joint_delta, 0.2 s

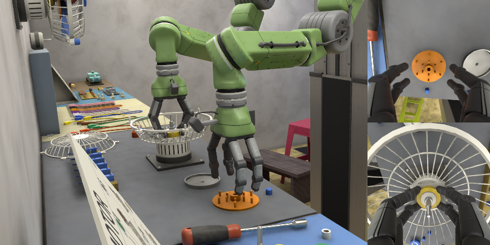R joints -27 8 13 83 133 131 164, 457 0 86, 1 1 -100, 100 -7 0, 28, tips 19 -22 146, 18 22 146, -18 22 145, -18 -23 145. L joints 20 -20 50 64 142 114 -143, 424 323 51, 0 0 -100, 8 -100 0, 83, tips 19 50 147, 18 -49 147, -18 -49 147, -18 49 146. Torso joints 841. Base. Camera 753 1069 355, -29 -93 -22, -95 31 -7

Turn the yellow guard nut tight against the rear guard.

R499501502499498504494487t500503499i500495499m501495499r501505499 L500500500500500500500501t500500500i500500500m500500500r500500500 B500500500
